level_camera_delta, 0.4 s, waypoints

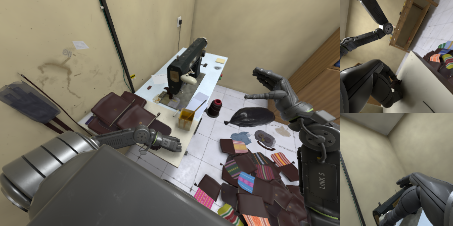R 263 227 293, -85 13 51, 42 -43 80, 81, tips 13 -10 103, 18 89 104, 3 90 105, -11 90 102, -24 88 86. L 36 566 209, 48 85 21, -81 34 47, 0, tips 14 -31 90, 16 -45 92, 6 -36 61, -8 -34 55, -18 -33 50. Camera 1329, 0 79 61, 100 0 0

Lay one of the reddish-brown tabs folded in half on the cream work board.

R500500500 L505498498500500500508t501507500i499491499m499500501r500500501l500500500
